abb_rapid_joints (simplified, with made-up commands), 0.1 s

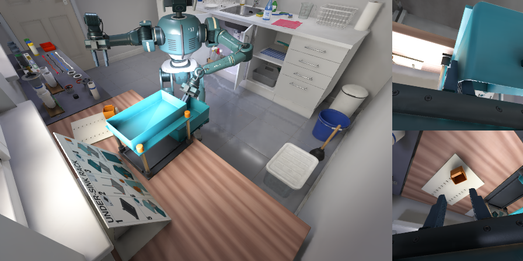R joints 126 103 -87 122 -85 109 -153, 303 -466 282, 33 -5 -94, 15 99 0, 42. L joints 86 26 -105 109 43 -41 56, 476 -55 74, 45 -56 -69, 77 64 -1, 3. Torso joints 311. Base. Camera 1347 -129 742, -69 12 -71, 18 98 0
T_ROB_R: MoveAbsJ [126.2,103.2,-87.3,122.2,-85.4,109.2,-152.6], v10, fine, tool0;
T_ROB_R: g_MoveTo 41.9;
T_ROB_L: MoveAbsJ [85.6,26.1,-105.2,109.1,42.7,-40.8,56.0], v10, fine, tool0;
T_ROB_L: g_MoveTo 3.2;
Set_torso [311.1];
Set_base [0.0,0.0,0.0];

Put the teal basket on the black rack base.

T_ROB_L: MoveAbsJ [85.7,26.0,-105.3,108.7,42.9,-40.0,55.2], v30, fine, tool0;
T_ROB_L: g_MoveTo 0.0;
Set_base [0.1,-0.1,0.0];
